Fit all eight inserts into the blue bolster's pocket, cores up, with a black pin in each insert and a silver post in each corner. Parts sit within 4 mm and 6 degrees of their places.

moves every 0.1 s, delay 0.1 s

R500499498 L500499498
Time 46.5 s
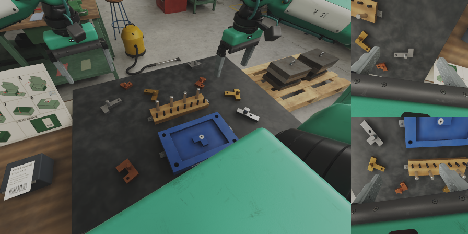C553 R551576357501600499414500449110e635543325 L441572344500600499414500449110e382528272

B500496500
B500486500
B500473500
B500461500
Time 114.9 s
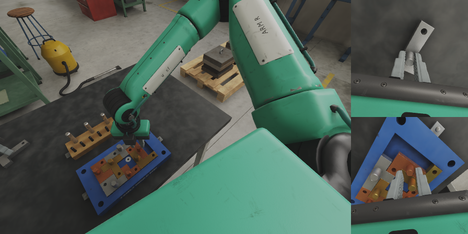C553 R471625313500600500600500500024e537522357 L341638310500600501597500477017e351567218

R499484538e523499503 L502490499
R498485544e522500503 L503480500
R498486546e520502503 L510468501500503500500
R498486547e517503503 L519461501500507500500
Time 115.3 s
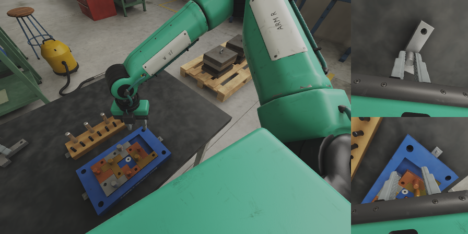C553 R469618329500600500600500500045e547520358 L341634310500600500597500477017e351565217

R498486548e513505503 L531461502500512500500
R498488547e508504502 L541466503500517500500
R498489547 L547473504500520500500
R498489548501499501500 L550478504500521499500
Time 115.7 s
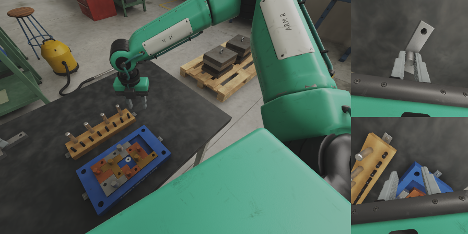C553 R467612350500600499600500500045e553522359 L353619311499600500592501460017e350560217

R498490546 L551482504500521499500
R498491543 L552485504500521500500
R498494537 L554487504500521500500
R498498530 L554488504499522500500
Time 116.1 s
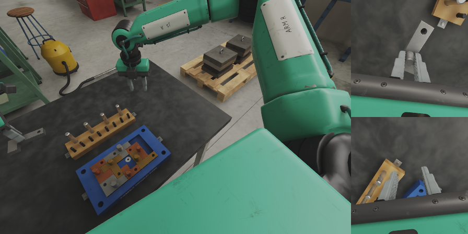C553 R466608371500600499600500501045e555524360 L375611313500600501574500433017e351558222

R499501522 L554490504499522500500
R500503514 L553491504500521500500
R501503506 L553492503500521500500
L554493503500521499500
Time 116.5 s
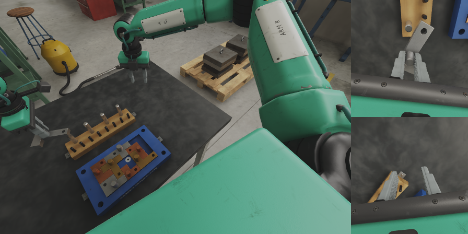C553 R465609381500600499600500501045e553527361 L398608314499600500548500412017e354557232

L554494503500521499500
L553496504500521500500e516497535
L553497504500521500500e519496537
Re495500500 L553498503500521500500
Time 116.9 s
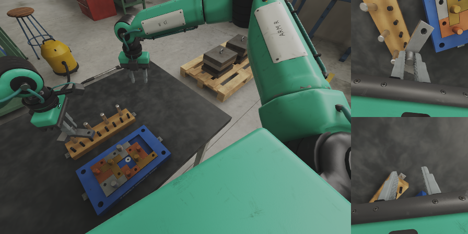C553 R465609382500600500600500501045e553527361 L422606316500600500517500401017e360556247

L553500503500521500500
L552502503500521500500
L552506503500521500500
L550509503500521500500
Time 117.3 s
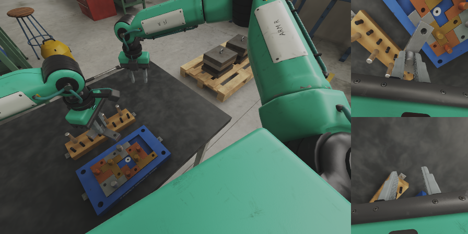C553 R465609382500600500600500501045e552527361 L445607318500600500484500401017e370556264

L547515503500519499500
L542520502500516499500
L529524501500511500500
L518526500500506500500
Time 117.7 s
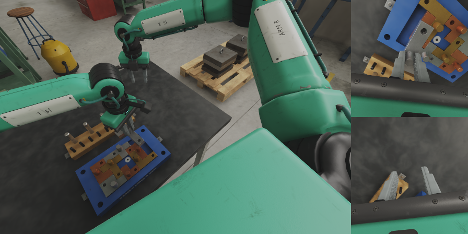C553 R465609382500600500600500501045e552527361 L466614320500600500456500410017e383560277

L508522499500503500500
L502516498
L500508498
hold
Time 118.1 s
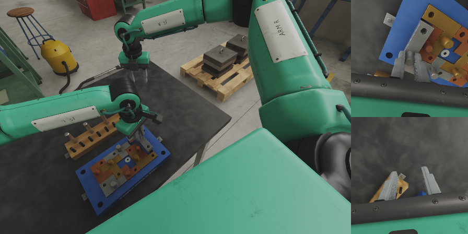C553 R465609382500600500600500501045e552527361 L471625320499600500451499413017e387566280

hold
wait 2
R499499498 L499498498
L498498498
R499498498 L498498498
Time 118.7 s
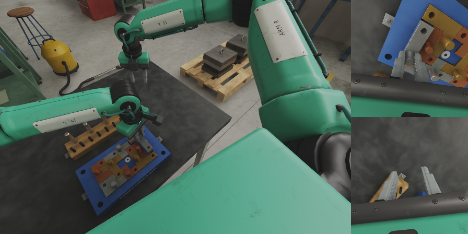C553 R464609381500600500600500501045e552527361 L471626320500600500451500413017e387567280

hold
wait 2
L500498498
R500499498 L501499498
L501501498500501500500
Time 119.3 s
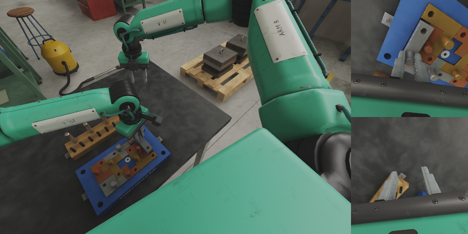C553 R464609381500600500600500501045e552527361 L471626319500600500451500413017e387567279

L500502498
L500501498
L500500498
L500500498
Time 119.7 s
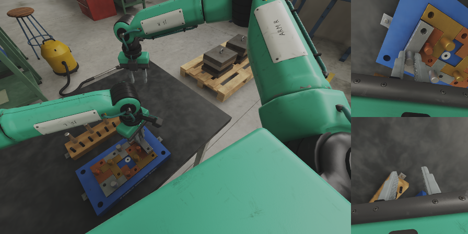C553 R464609381500600500600500501045e552527361 L471627319500600500450500413017e387568279

L500500497
L500500497
L500500498
L500501498
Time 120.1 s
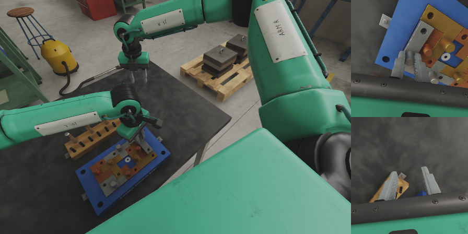C553 R464609381500600500600500501045e552527361 L471628319500600500450500413017e387568279

L500501498
L500501498
L500502499
L500503499
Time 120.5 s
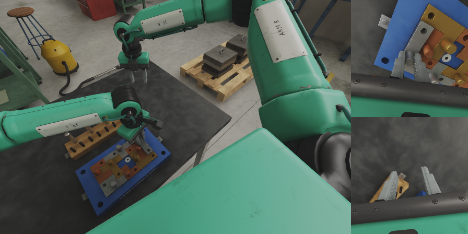C553 R464609381500600500600500501045e552527360 L471630319500600500450500413017e387569279

L500502499
L500501499
hold
hold
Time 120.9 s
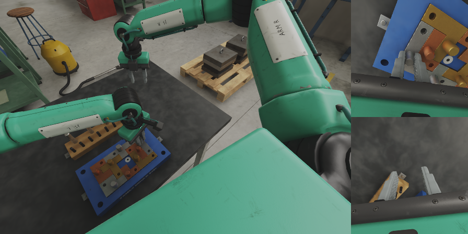C553 R464609381500600500600500501045e552527361 L471631319500600500450499413017e387570279

L500500499500500500510
L500500499500500500508
hold
hold
